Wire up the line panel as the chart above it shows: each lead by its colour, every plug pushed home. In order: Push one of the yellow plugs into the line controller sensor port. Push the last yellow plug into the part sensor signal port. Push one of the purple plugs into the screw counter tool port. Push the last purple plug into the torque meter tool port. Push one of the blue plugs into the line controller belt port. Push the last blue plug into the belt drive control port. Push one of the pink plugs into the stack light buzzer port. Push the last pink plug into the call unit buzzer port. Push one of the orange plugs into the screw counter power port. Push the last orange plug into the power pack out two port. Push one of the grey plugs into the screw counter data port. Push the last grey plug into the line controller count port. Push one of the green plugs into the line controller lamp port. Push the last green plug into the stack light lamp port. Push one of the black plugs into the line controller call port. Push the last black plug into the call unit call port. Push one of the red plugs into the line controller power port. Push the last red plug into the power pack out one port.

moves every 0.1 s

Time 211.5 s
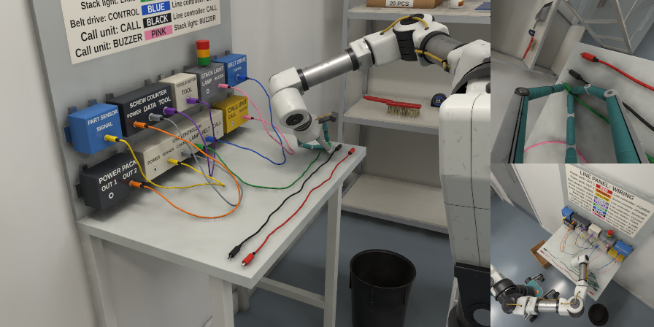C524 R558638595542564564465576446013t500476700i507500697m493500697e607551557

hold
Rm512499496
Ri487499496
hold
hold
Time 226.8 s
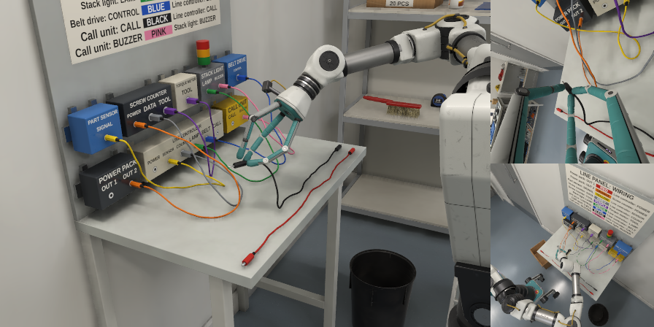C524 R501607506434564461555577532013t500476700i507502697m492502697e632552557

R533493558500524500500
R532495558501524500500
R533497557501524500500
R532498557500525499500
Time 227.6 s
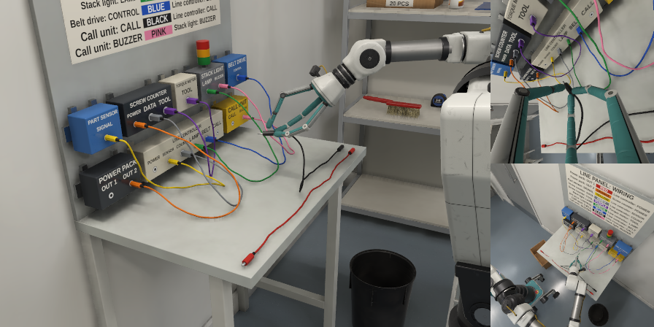C524 R520607550423564503564577497013t500476700i507502697m492502697e663557547

R524515556501525500500
R517523555500525499500
R500527552500523499500
R482527549500520500500e466492520
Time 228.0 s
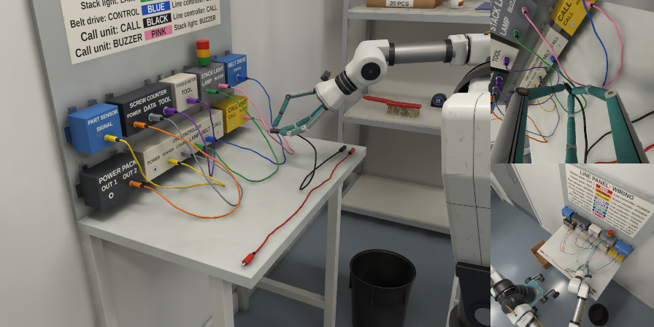C524 R523615570427564524561577479013t500476700i507502697m492502697e665558546

R463524545501517500500e448486527
R452519541501513500500e438484528
R447514536501510499500e433485526
R448511532501508499500e434490521
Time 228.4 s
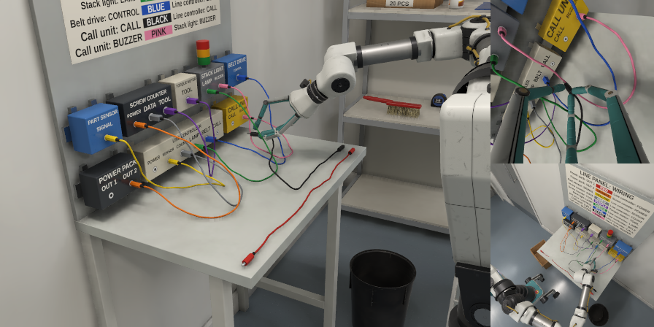C524 R510621583431564533558576471013t500476700i507502697m492502697e646553554

R452508527501507500500e443492515
R459506523
R467502518
R475502513
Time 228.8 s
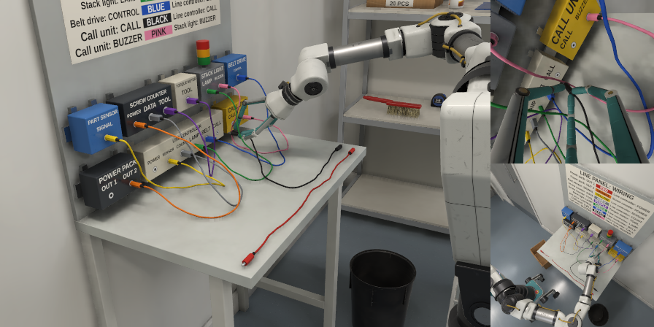C524 R494624593433564538556576468013t500476700i507502697m492502697e629551557

R485501508
R493499503
hold
hold
R500499498500501500500
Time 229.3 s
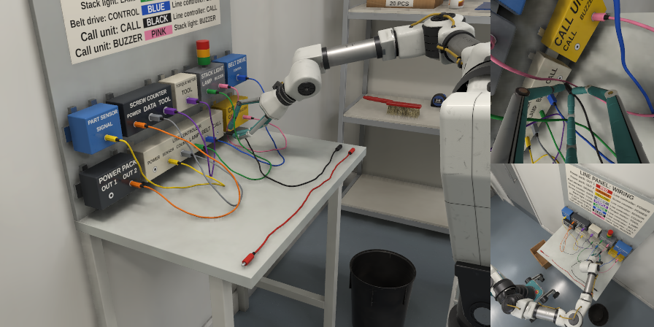C524 R491625594433564538556577468013t500476700i507502697m492502697e624551558

hold
R500498498
hold
R498499500500499500500
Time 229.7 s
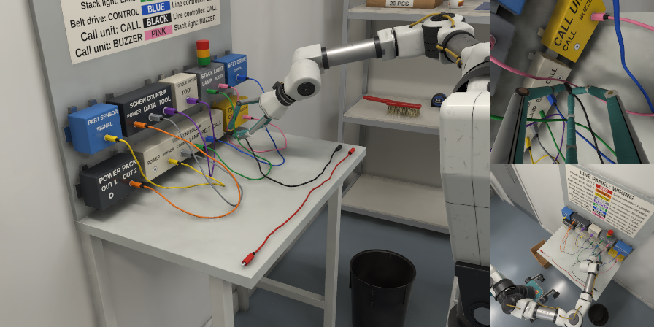C524 R491625594434564538556577468013t500476700i507502697m492502697e624551558

R495500502500497500500
R493501504500496500500
R492500505
R493499504501498500500
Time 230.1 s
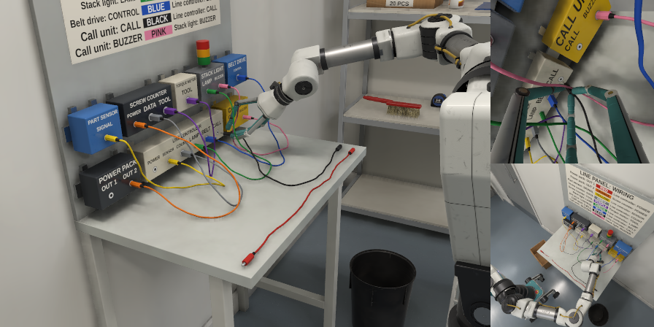C524 R489625595433565536557576469013t500476700i507502697m492502697e622551558

R493498503
R493498502
R493498503
R495498502
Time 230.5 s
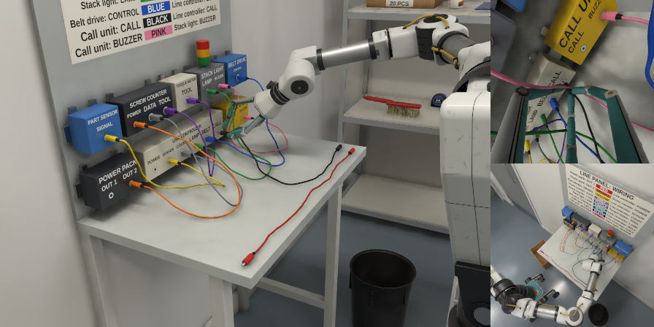C524 R486625597432564536557577470014t500476700i507502697m492502697e620552558

hold
hold
R498498499
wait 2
R495496501
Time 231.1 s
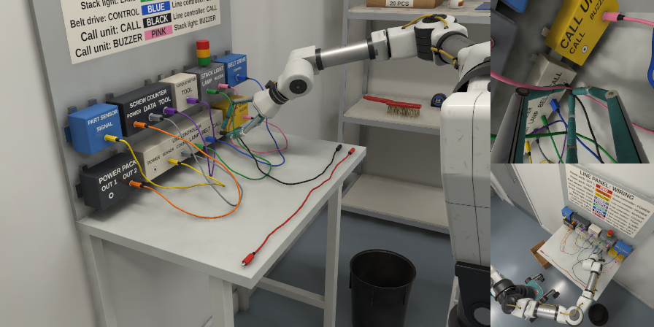C524 R486625597432564536557577470014t500476700i507504697m492503697e619552558

R492495503
R490494504
R490494504500500500500
R489493504m511495496e490497500
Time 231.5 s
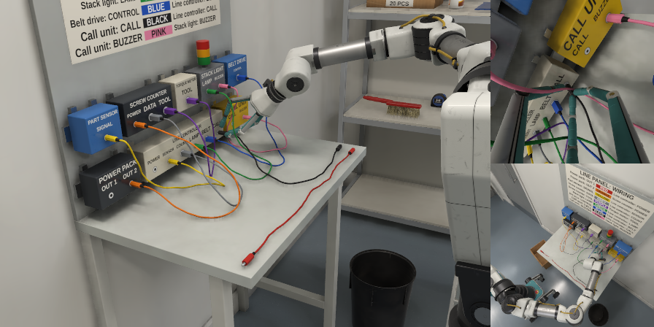C524 R484624598433565536557576470016t500476700i506507697m492506698e617552558

R489494505i490493496
R488494505i490491496m511491496
R488494504
Ri490492496m512492496
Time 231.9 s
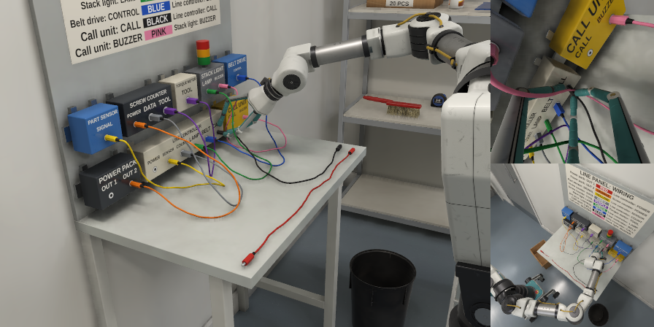C524 R483623599433565535558576470019t500476700i506509697m491509698e615550558

R491494503
hold
hold
hold
R496500500t500506500i508496503m495496502
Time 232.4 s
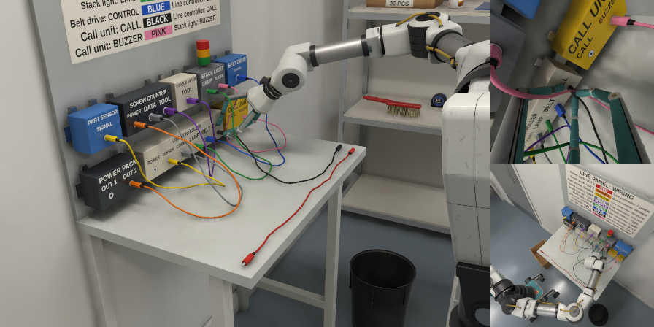C524 R482623599433566535558575470022t500476700i506512697m491512698e615550558

R500503497
R503505496t500506500i507496502m495496501
R507506493t500503499i497497499m503496499
R509501493t500502500i500499500m500499500
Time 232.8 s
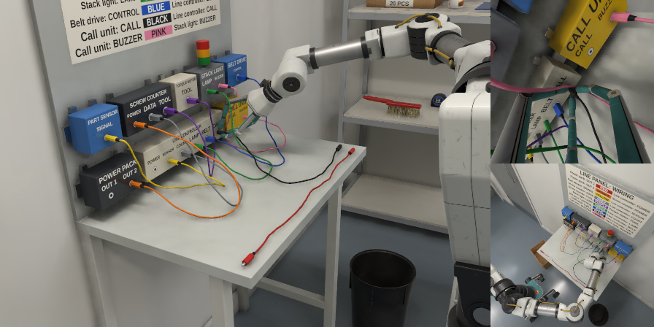C524 R482625599432565536557576470018t500483699i512507699m487507699e616551558

R507499493i501500500
R506493494
R508486494m499501500
R514480489
